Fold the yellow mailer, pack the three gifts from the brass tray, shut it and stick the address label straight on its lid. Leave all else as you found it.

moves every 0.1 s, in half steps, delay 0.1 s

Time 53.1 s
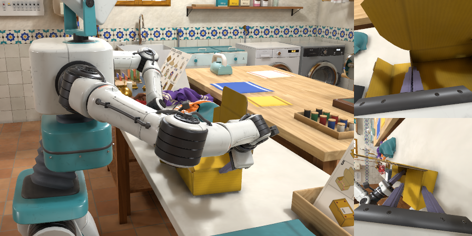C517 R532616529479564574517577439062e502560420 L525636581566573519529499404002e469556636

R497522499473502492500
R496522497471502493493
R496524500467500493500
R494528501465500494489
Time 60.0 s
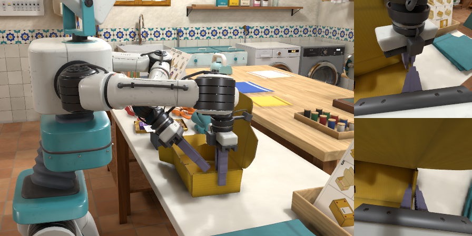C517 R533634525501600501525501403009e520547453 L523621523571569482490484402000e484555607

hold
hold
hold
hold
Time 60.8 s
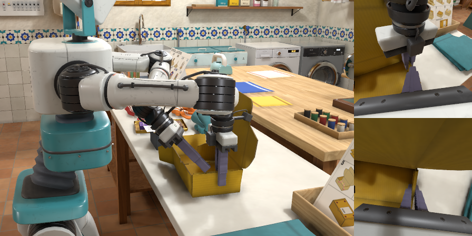C517 R533634525501600501525501403009e520547453 L523621523571568482490484402000e484555607

hold
hold
hold
hold
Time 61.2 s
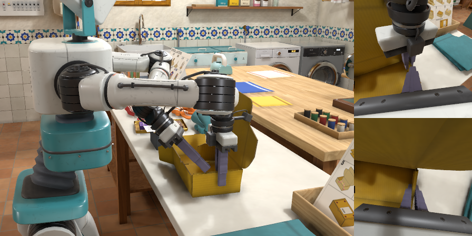C517 R533634525501600501525501403009e520547453 L523621523571568482490484402000e484555607

hold
hold
hold
hold
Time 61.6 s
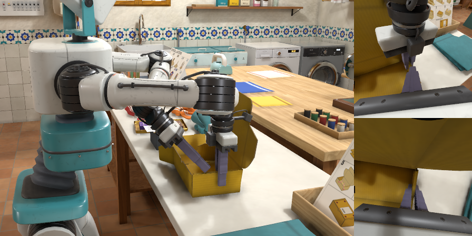C517 R533634525501600501525501403010e520547453 L523621523570569482490484402000e484555607

L501540502
hold
L501540502
hold
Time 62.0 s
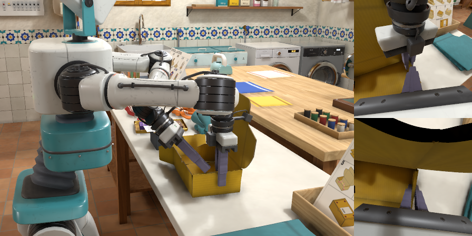C517 R533634525501600501525501403010e520547453 L523621523570569482490485402000e484555607

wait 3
L501540502
hold
L501542502
hold
hold
R499504498498498501540 L499506512
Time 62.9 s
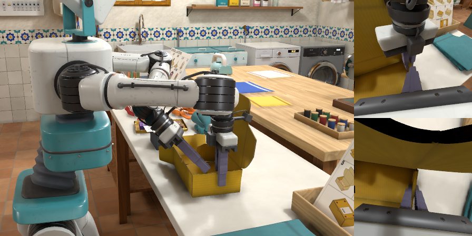C517 R533634525501600501525501403010e520547453 L523622523571568482490484402000e484555607

R499504498498498501540 L494476526503498510500
R500504496496500502540 L479462550500494516500
R499502498498500501540 L459466567497492524500
R498500501500500500540 L449486579498488530500
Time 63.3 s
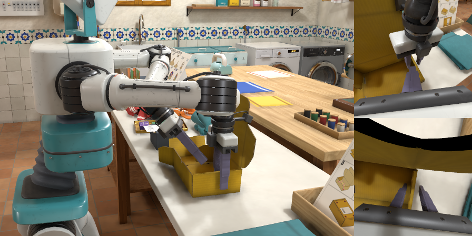C517 R533635524500600500525500403049e520547453 L520616530564575484494484402000e482550612

R500500500500500500540 L446498581497486533500
R502500499500500500540 L446502581497488533500
R500502500500500500525 L444502582497488533500
L444502582497486533500
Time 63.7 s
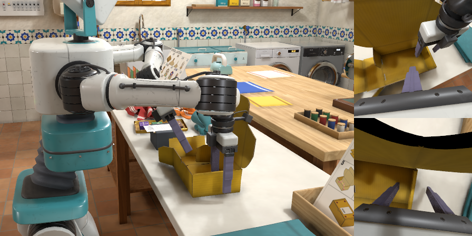C517 R533635524500600500525500403100e520547453 L508615547547587486507481402000e474546629

L443504580497486533500
R500500500 L443504576498488535500
R500504500 L442506570501490536500
R496522502495500498500 L445512554504494534500
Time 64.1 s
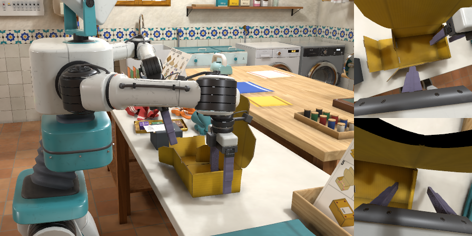C517 R533635524500600500525500403100e520547453 L495616564525596488521482404000e462544644

R495540503490502498500e509510534 L450522538506500533500
R496542505493502499500e506510528 L462544522505502527500
R498532501497500499500 L477562512504502516500
R499518498 L488560504502500508500
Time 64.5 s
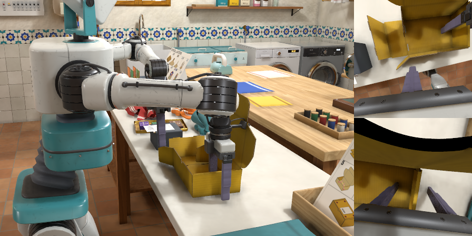C517 R532641525501600495525495403099e521549458 L486623571504599491524490404000e457546648

L498544501
L501526502
hold
hold
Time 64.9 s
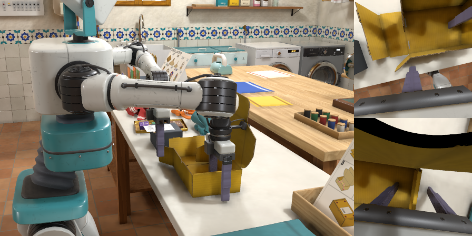C517 R532642525501600497525497403099e521549457 L485631571502600491525491403000e458552647

hold
hold
hold
L503502501
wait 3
L499500523
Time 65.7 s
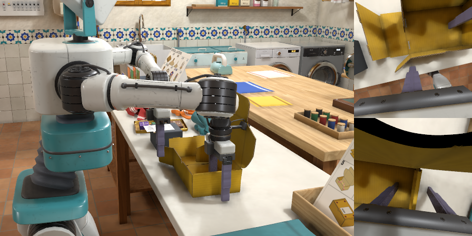C517 R532642525501600497525497403099e521549457 L485631571502600491525491404000e458552647

L499502546500498500500
L509502554
L523502551e468492521
L537500544e482492512
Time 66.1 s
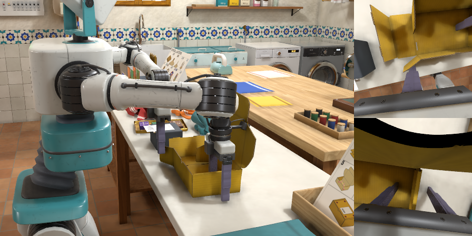C517 R532642525501600497525497403099e521549457 L486631580503600491525491404000e451551652

L543500534e496494502
L550500521
L557500508
L559500496
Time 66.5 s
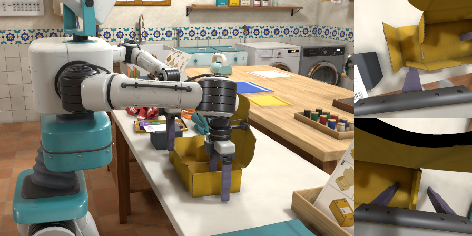C517 R532642525501600497525497403099e521549457 L494631587502600491525491404000e450550653

L552502483
L546502471
L540500460
L528500455
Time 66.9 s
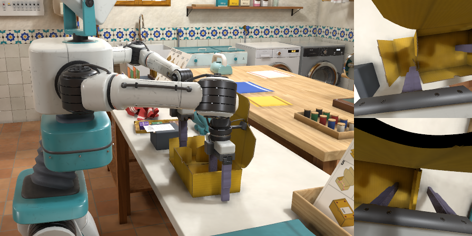C517 R532642525501600497525497403099e521549457 L506631582502600491525491404000e458551647

L517500450
L506500452
L497502456
L489502463
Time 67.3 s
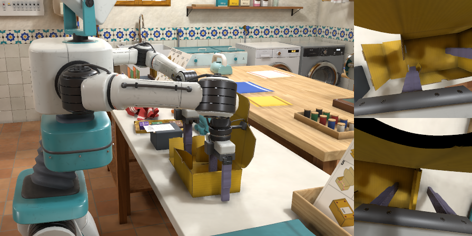C517 R532642525501600497525497403099e521549457 L509631572502600492526491404000e466551640

L485502467
L483502477
L484502483
L493500490
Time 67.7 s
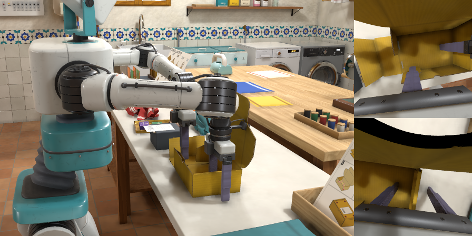C517 R532642525501600497525497403099e521549457 L506631566503600492526491404000e468552637

L499500498
L512494514
L523486531e490486512
L524478544e484480520
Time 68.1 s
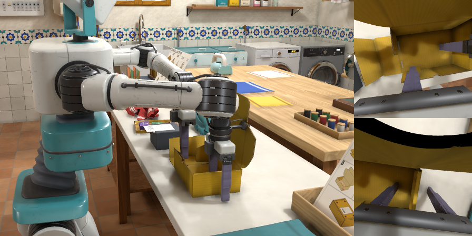C517 R532642525501600497525497403099e521549457 L507630567503600491525491404000e468552637

L517468550
L510448540
L508434532500500500540
L521448543500500500540
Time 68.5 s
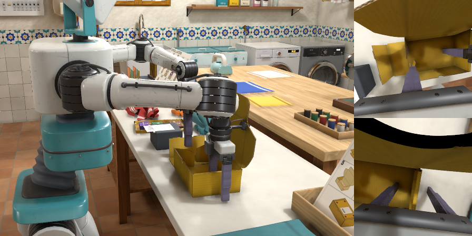C517 R532642525501600497525497403099e521549457 L509623575503600491526491404000e464547642

L531472563500500500540
L523496569496500500540
L507508564490500498540
L499512553489500497540
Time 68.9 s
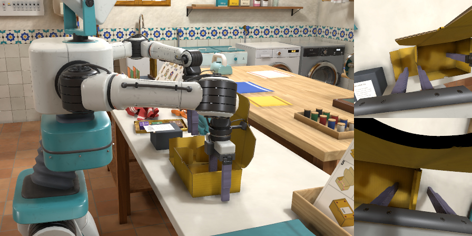C517 R532642525501600497525497403099e521549457 L514615589503599488525488404042e458544647

L497510540492500498540
L500506521496500500540
L501504506498500501532
hold
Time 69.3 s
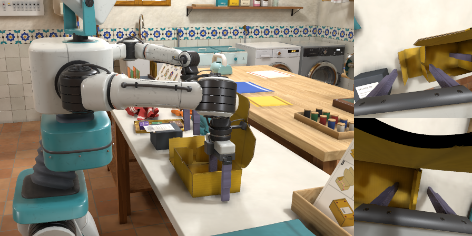C517 R532642525501600497525497403099e521549457 L513617596504598483525482405120e450547652

hold
L503528496486500496500
L505556488476500493500
L507572478479500495500
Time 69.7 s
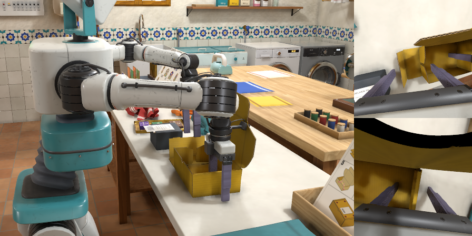C517 R532642525501600497525497403099e521549457 L513621595506597476525476406122e449549653

L509572470e510530493
L509562470497500499500
L508546477
L506526481
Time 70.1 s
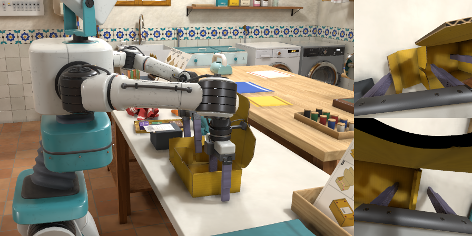C517 R532642525501600497525497403099e521549457 L515635589508595470524469408122e449557653

L507508483
L504490486
L504478486
L505470484
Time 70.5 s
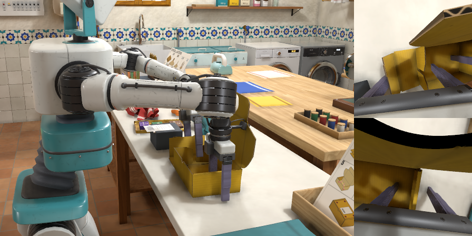C517 R532642525501600497525497403099e521549457 L516636587508595471524470408123e452558651

L504466482
L505464479
L506466477
L507474478
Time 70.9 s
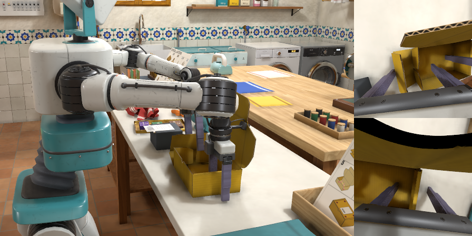C517 R532642525501600497525497403099e521549457 L516629585508596471524470408123e453555651

L506484481
L501502497
L499520514
L495532525
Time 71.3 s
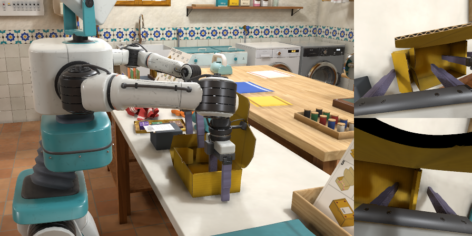C517 R532642525501600497525497403099e521549457 L516627584508595471524470408123e454554650

L494536526
L495540516
L502538504
L502526499
